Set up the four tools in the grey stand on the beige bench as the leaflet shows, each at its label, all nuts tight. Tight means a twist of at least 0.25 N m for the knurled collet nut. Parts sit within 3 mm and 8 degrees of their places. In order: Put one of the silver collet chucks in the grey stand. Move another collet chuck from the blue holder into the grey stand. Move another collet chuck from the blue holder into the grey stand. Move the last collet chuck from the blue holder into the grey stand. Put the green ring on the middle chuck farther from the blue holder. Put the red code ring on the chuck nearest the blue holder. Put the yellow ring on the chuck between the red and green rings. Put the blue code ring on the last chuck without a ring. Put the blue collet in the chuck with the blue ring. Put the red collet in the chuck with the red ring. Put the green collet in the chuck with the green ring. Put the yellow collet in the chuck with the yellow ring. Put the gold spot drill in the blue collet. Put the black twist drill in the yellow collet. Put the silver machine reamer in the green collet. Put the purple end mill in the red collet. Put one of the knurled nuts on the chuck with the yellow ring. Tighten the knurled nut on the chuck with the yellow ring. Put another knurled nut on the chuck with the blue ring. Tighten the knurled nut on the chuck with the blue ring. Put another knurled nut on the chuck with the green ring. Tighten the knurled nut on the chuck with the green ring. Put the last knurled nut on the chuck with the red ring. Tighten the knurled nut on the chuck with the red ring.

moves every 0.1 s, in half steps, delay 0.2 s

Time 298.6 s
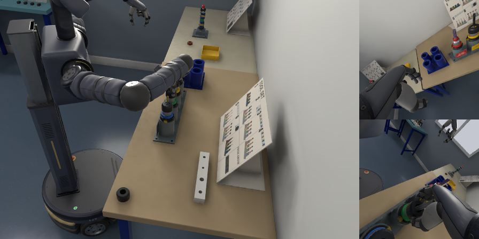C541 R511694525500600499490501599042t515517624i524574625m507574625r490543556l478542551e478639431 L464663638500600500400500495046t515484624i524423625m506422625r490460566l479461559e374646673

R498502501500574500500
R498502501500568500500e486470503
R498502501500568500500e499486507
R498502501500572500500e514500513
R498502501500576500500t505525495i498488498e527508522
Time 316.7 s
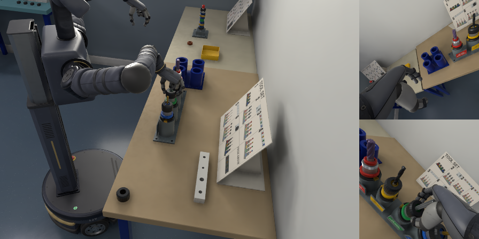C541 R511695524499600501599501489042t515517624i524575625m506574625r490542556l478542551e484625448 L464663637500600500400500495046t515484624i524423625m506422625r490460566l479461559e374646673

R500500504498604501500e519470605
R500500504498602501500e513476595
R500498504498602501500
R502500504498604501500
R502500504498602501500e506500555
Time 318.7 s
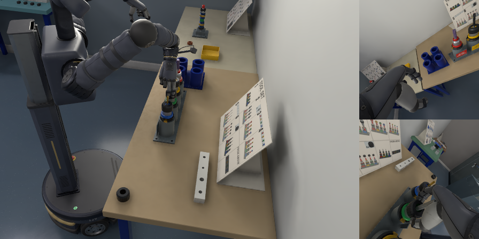C541 R511695525499600500507501400053t515512624i524581625m506580625r490542557l478541551e484610485 L464663638500600500400500495046t515484624i524423625m506422625r490460566l479461559e375646673

R497500499500394500500r500499505l500499504e506516420
R500500500500392500500r500500504l500500503e514536400
R501500497502394499500r500501503l500500502
R500500500502394499500r500500502
R498500501502394499500r500500502l501500501e487562380
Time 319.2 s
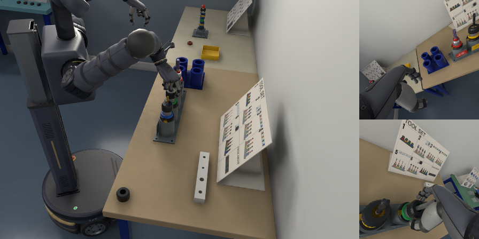C541 R511696525499600500591501459058t515510624i524583625m506583625r490540564l478540558e483614464 L464663637500600500400500495046t515484624i524423625m506422625r490460566l479461559e374646673

R498498501502394499500l501500501
R501500497500398500500
R501500497500402500500e467558411
R502502499502410499500
R502500499502416499500
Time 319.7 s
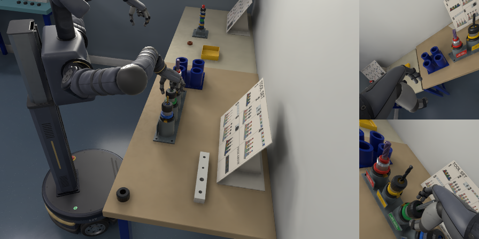C541 R510695525500600499590501544058t515510624i524583625m506583625r490540566l479540559e477631435 L464663637500600500400500495046t515484624i524423625m506422625r490460566l479461559e374646673

R502500499501420502500e491552466
R503500501501422502500l500500501e505560479
R502502499503422501500e514562493
R502502499501418502500e522550504
R500500500501412502500
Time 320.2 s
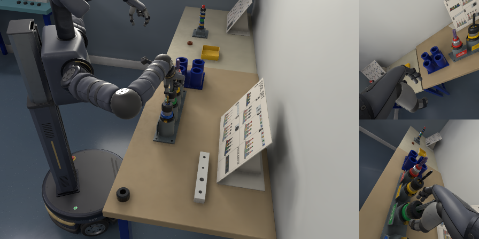C541 R511695525500600500534500594058t515510624i524583625m506583625r490540566l479539560e476646427 L464663638500600500400500495046t515484624i524423625m506422625r490460566l479461559e374646673

R500500500500408500500
R500500500500402500500
R501500502500396500500e552504565
R501500502500392500500
R500500500500392500500e550498584
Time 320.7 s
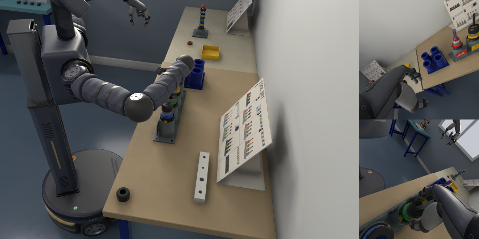C541 R511695525500600500448500585058t515510624i524583625m506583625r490540566l479540560e487651438 L464663637500600500400500495046t515484624i524423625m506422625r490460566l479461559e374646673

R500502500500392500500
R500502500497392499500e540498590
R500500500497392499500
R500500500499392498500e521474579
R500502500498392496500e506440573
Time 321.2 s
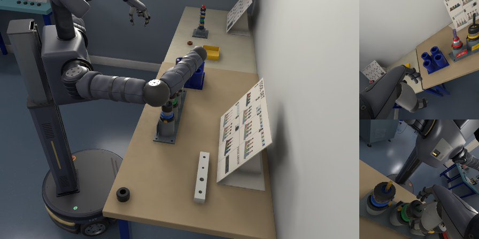C541 R510695525499600501400499500058t515510624i524583625m506583625r490540566l479540560e499651460 L464663638500600500400500495046t515484624i524423625m506422625r490460566l479461559e374646673

R500498500498394496500e494418566
R500498500496412497500e486424552
R502498499497436499500e488448533
R501500497500462500500
R501500497500486500500
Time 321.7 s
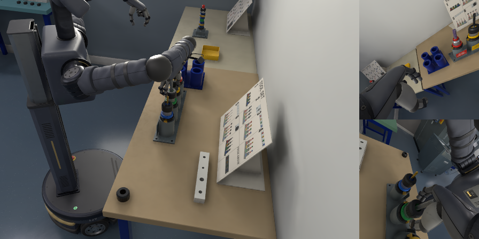C541 R510695525500600500435500424058t515510624i524583625m506583625r490540566l479540560e498635475 L464663638500600500400500495046t515484624i524423625m506422625r490460566l479461559e374646673

hold
hold
hold
hold
R502500499500504500500t500505500i500495500m500495500
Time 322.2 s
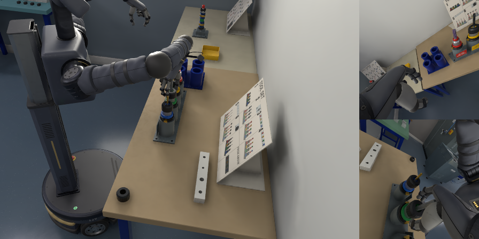C541 R510695525500600500440500420058t515510624i524583625m506583625r490540566l479540560e497634475 L464663638500600500400500495046t515484624i524423625m506422625r490460566l479461559e374646673

R502500499500506500500
R500500500500508500500t499505500i500495500m500495500
R498500501500510500500t499504500i500495500m500495500
R500500500500512500500t500504500i500495500m500495500
R500500500500518500500t500499500i500500499m500499500
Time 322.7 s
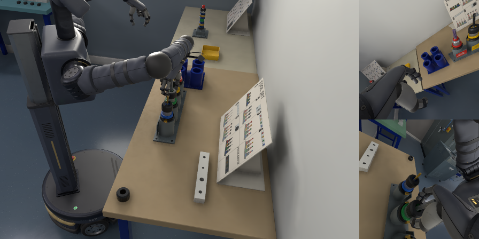C541 R511695525500600500435500424047t515515624i524577625m506577625r490540566l479540560e498635475 L464663638500600500400500495046t515484624i524423625m506422625r490460566l479461559e374646673

R500500500500534500500t501508499i499497499m500496498r500500499l500500499e498498492
R500500500500554500500t502517497i499493499m500492497r500500497l500500497
R500500500500578500500t502523495i499488499m500489497l501500497e494502467
R500500500500596500500r500500497
R499500498500604500500t502523495i499487498m499488497r500500497l501501498e485502436
